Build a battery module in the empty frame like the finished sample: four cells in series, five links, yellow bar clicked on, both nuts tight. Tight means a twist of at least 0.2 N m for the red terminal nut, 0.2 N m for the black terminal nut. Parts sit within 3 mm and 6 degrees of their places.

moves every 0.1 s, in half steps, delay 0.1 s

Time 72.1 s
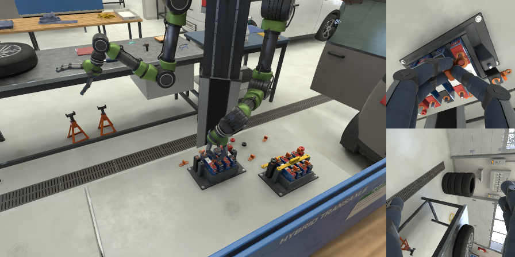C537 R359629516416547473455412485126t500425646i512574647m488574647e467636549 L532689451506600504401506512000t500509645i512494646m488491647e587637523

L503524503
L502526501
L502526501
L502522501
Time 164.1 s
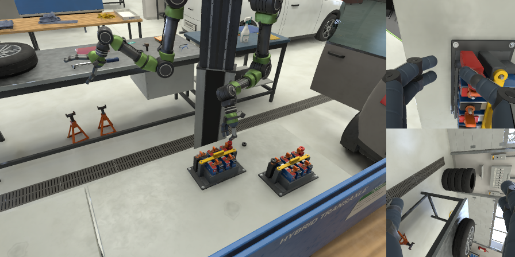C537 R356629546416547472455412485126t500425646i512574647m488574647e463636580 L554695496501600501539500408030t500521644i512474647m488474646e600635578

L471498449t500509502
L462490452t500516504
L458480450t500521504
L449466451t500524505
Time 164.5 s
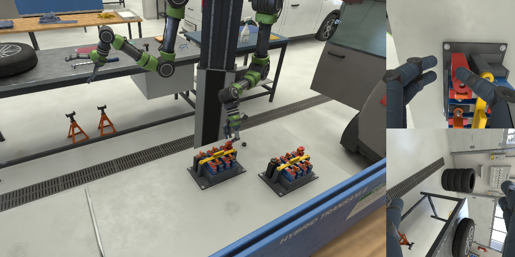C537 R358628547416547472456412485126t500425646i512574647m488574647e463636580 L555695492502600502541501409023t500514642i512474647m488474646e597636574

L441456460t500527505
L491504490501500498500i500503500m500503500 B500500500
L493506491t500524503
Lt500497500
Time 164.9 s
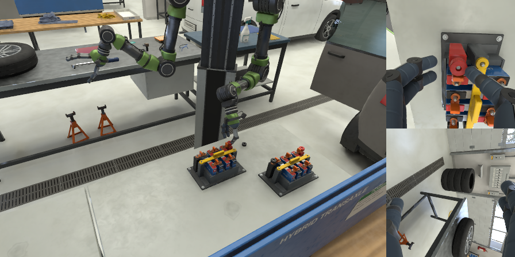C537 R357629545416547473455412485126t500425646i512574647m488574647e463636580 L551693488502600502541501409045t500537647i512475647m488475646e595636572

L514500512t500487499
Lt500486498
Lt500491499
Lt500495499i500497500m500497500
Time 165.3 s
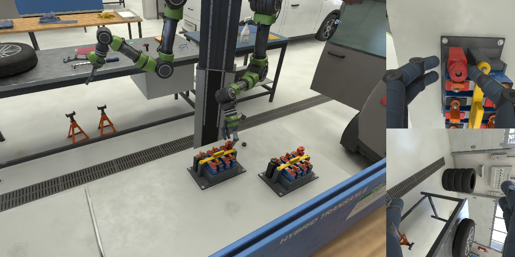C537 R356629545416547472455412485126t500425646i512574647m488574647e463636580 L553694490504600502541501409037t500530646i512477647m488477646e596636574

L500498500t500496499
L498490499
L497478501t500497499
L499472502
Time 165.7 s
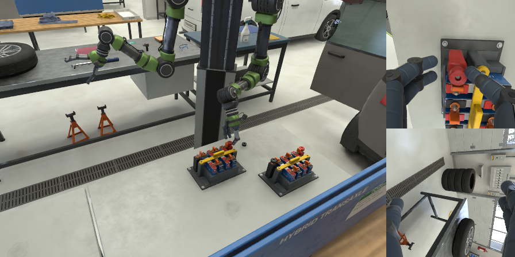C537 R356629545416547472455412485126t500425646i512574647m488574647e463636580 L553693490504600503541501409037t500528646i512474647m488474646e596636574

L501472503t500498499
L500480496499502502500t500501500
L490492483495504507500
L485500474494504508500
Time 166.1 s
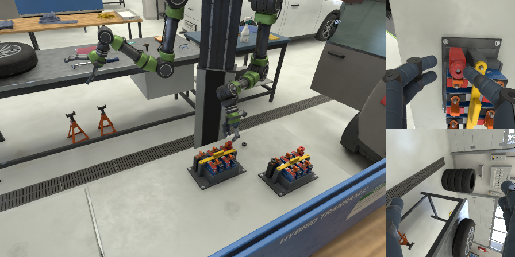C537 R356629545416547472455412485126t500425646i512574647m488574647e463636580 L553689490503600502541501409035t500526645i512474647m488474646e596636573

L489502480495504507500
hold
hold
hold
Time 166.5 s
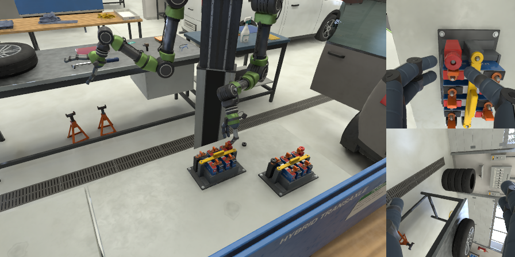C537 R356629545416547472455412485126t500425646i512574647m488574647e463636580 L551690487500600500539500408036t500527645i512474647m488474646e595636573

hold
hold
L483498499
L466496503
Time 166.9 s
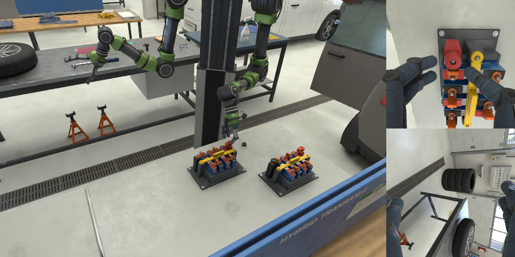C537 R356629545416547472455412485126t500425646i512574647m488574647e463636580 L551690487500600500539500408036t500527645i512474647m488474646e595636572

L453498535
L453508565
L470528566
L496546546
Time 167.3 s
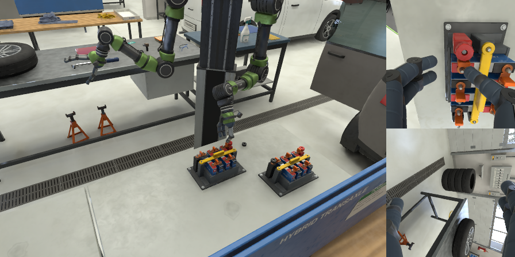C537 R356630545416547472455412485126t500425646i512574647m488574647e463636580 L543690492500600500539500408036t500527645i512474647m488474646e597636572

L527540533
L549524529
L564508514
L566498488
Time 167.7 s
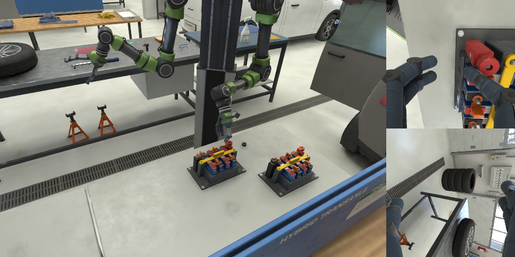C537 R356629545416547472455412485126t500425646i512574647m488574647e463636580 L547695498500600500539500408034t500525645i512474647m488474646e601635576

L548496462t500504501
L525496445t500506502
L493498443t500507502
L471498451t500508502
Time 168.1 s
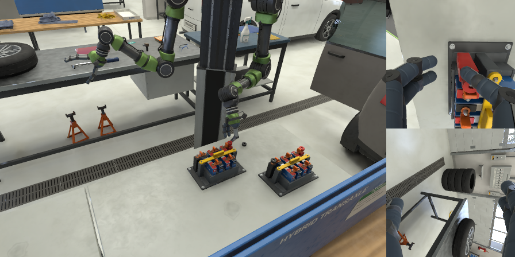C537 R357629546416547472455412485126t500425646i512574647m488574647e463636580 L554695494500600500539500408029t500520644i512474647m488474646e599635577

L469498455t500515503
L475498455t500519504
L481500453t500523504
L483500452t500527505
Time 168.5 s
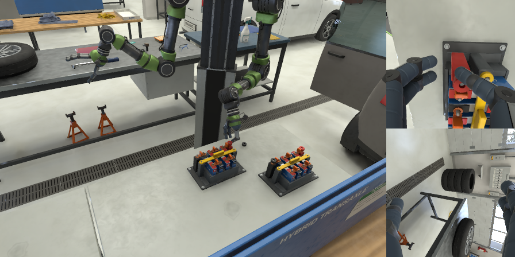C537 R358628547416547472456412485126t500425646i512574647m488574647e463636580 L555695492501600501541500409022t500512641i512474647m488474646e597636575

L482498456t500532506
Lt500536507
Lt500541507
L478498458t500544506
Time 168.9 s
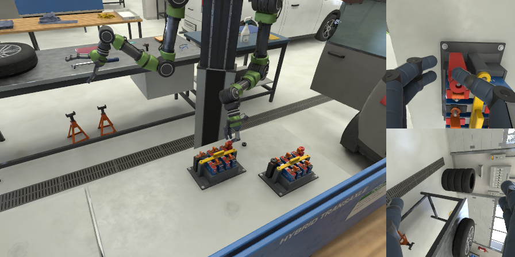C537 R357629547416547472455412485126t500425646i512574647m488574647e463636580 L555696491501600501541500409019t500510640i512474647m488474646e596636575

Lt500548506
L498504490500500500500t500547506i500503500m500503500
hold
Lt500541504
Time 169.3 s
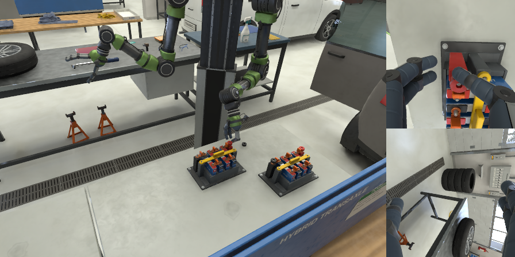C537 R357629547416547472455412485126t500425646i512574647m488574647e463636580 L554695490500600499541499409043t500535647i512475647m488475646e596636575

Lt500488499
Lt500475499
Lt500492500i500502500m500502500
L503496514t500503499i500505499m500504499
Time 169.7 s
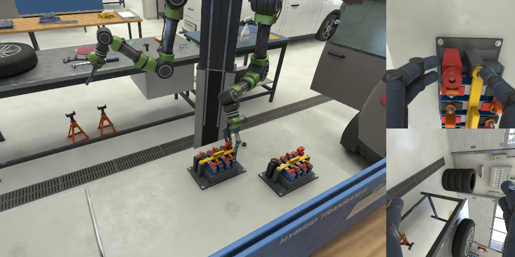C537 R356630544416547473455412485126t500425646i512574647m488574647e463636580 L554696488502600501541500409054t500547647i512477647m488477646e597636575

L500492511t500503499m500505499
L498476506t500500499i500504499
L498464499t500495499i500501499m500501499
L501460498t500499499i500493501m500493501
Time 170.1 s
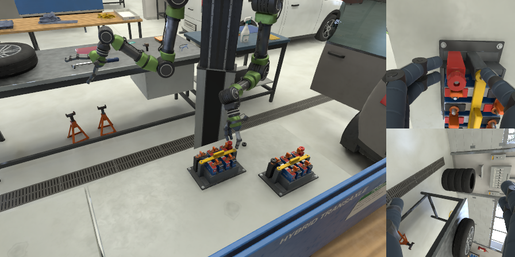C537 R356629546416547472455412485126t500425646i512574647m488574647e463636580 L555694490501600501541500409051t500549646i512481646m488481646e597636576

L499464497t500492499
L487478490499502502500t500489500
L471492481498504504500t500488500
L470500483t500488500
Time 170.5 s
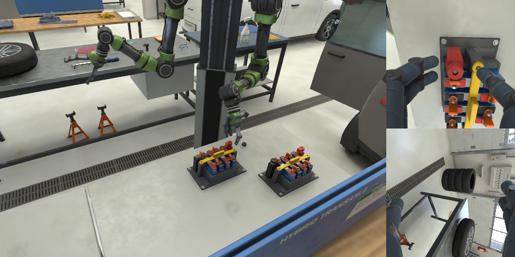C537 R356629545416547472455412485126t500425646i512574647m488574647e463636580 L553689489501600501540500408048t500540646i512475647m488475646e596636574

Lt500493500i500502500m500502500
Lt500483495i500513496m500514496
Lt500497500i500499500m500499500
Lt500493499i500503499m500503499
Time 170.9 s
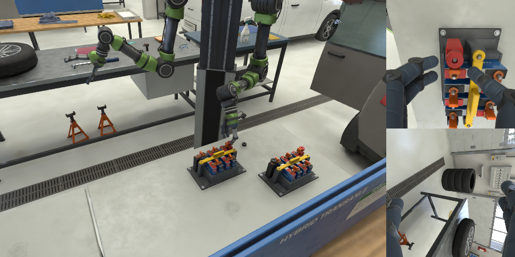C537 R356629545416547472455412485126t500425646i512574647m488574647e463636580 L550690487500600501539501408028t500525644i512481645m488481645e595637572

Lt500503502i500493502m500493502
Lm500495501
hold
hold
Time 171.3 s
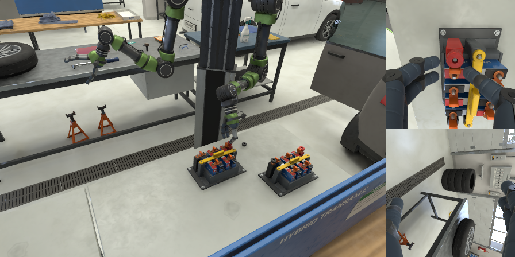C537 R356629545416547472455412485126t500425646i512574647m488574647e463636580 L550690487500600501539501408034t500526645i512475647m488475646e595636572

L503500503
hold
hold
hold
hold
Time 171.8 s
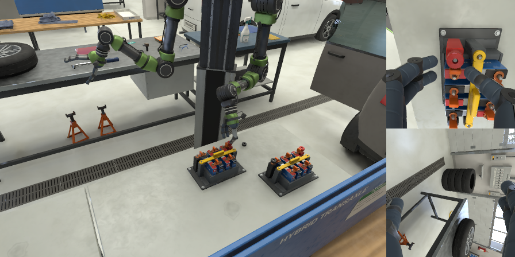C537 R356629545416547472455412485126t500425646i512574647m488574647e463636580 L550690487500600501539501408036t500527645i512475647m488474646e595636572

hold
L486496496
L472494499
L459498531
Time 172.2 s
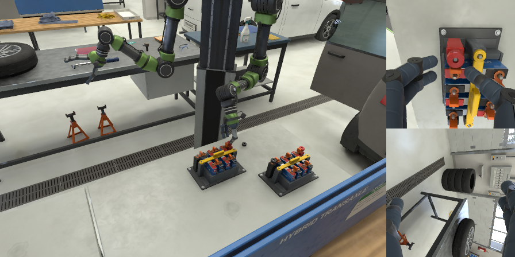C537 R356629545416547472455412485126t500425646i512574647m488574647e463636580 L548689487500600501539501408036t500527645i512475647m488474646e594637571

L457506562
L474528563
L497546544
L527540533
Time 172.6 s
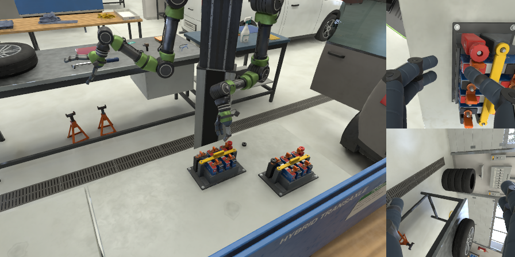C537 R356629545416547472455412485126t500425646i512574647m488574647e463636580 L543693495500600500539500408036t500527645i512475647m488474646e597636572

L548522531
L563506515
L567498489
L551498461
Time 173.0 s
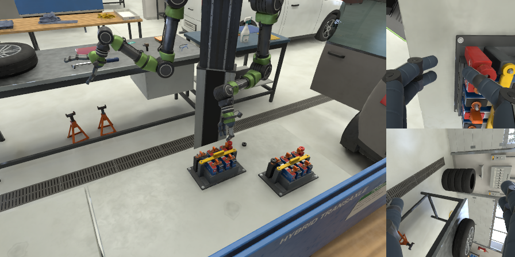C537 R356629545416547472455412485126t500425646i512574647m488574647e463636580 L551695498500600501539501408032t500523644i512475647m488474646e601635578

L526498444t500505501
L492498442t500506502
L471498451498500499500t500507502
L469496461t500508502
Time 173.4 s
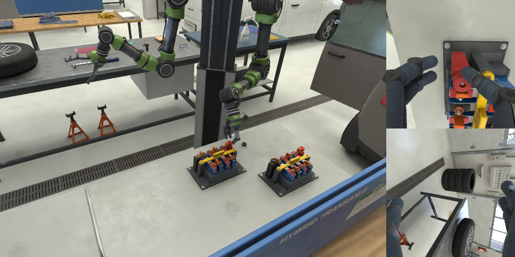C537 R357629545416547472455412485126t500425646i512574647m488574647e463636580 L553695490500600501540501408037t500528646i512475647m488474646e597636575

L483500473
L502500484t500499500
L514500488t500497499
hold
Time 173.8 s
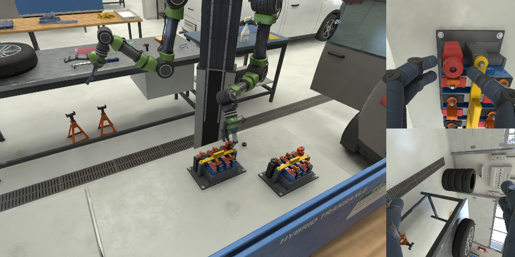C537 R356630545416547472455412485126t500425646i512574647m488574647e463636580 L551695486501600500539500408038t500530646i512475647m488474646e595636572

hold
hold
Lt500499500
hold
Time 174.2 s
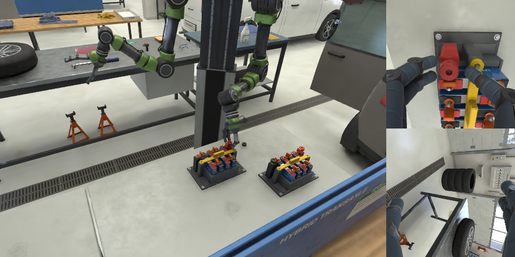C537 R357629545416547472455412485126t500425646i512574647m488574647e463636580 L552695486500600500539500408037t500528645i512475647m488474646e595636572

hold
L502492501
L499482502
L481468505
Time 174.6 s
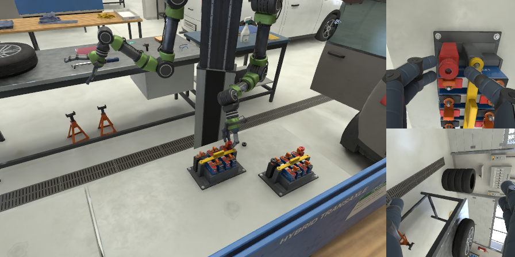C537 R356629545416547472455412485126t500425646i512574647m488574647e463636580 L552694486500600500539500408036t500527646i512475647m488474646e595636572

L459460511
L444468540
L446488568
L468522567
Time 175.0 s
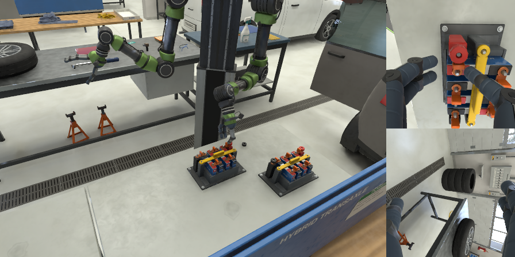C537 R356629545416547472455412485126t500425646i512574647m488574647e463636580 L545690490501600500539500408036t500527646i512475647m488474646e595637571

L496544546
L527542533
L549524529
L562508513
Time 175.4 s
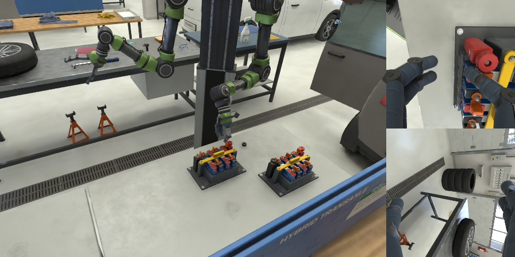C537 R356629545416547472455412485126t500425646i512574647m488574647e463636580 L546695497500600500539500408034t500525645i512475647m488474646e599636574

L565500490
L550498462t500505501
L528498444t500507501
L493498443t500509502
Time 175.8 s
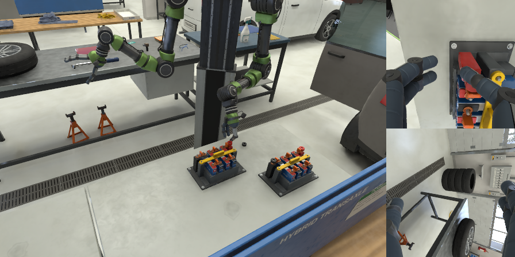C537 R357629546416547472455412485126t500425646i512574647m488574647e463636580 L554695494500600500539500408031t500522644i512475647m488474646e600635578

L471498449t500509502
L470498457t500511502
L479496463t500509502
L498500480t500502500
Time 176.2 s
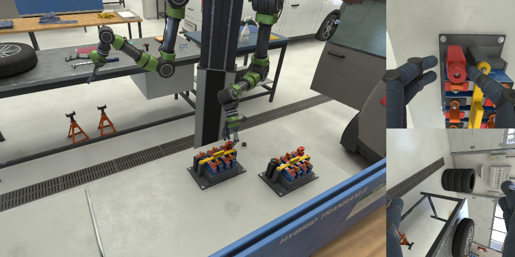C537 R357629545416547472455412485126t500425646i512574647m488574647e463636580 L551695487500600500539500408041t500532646i512475647m488474646e595636573

L509500489t500497499
L512498496t500495499
hold
Lt500497500
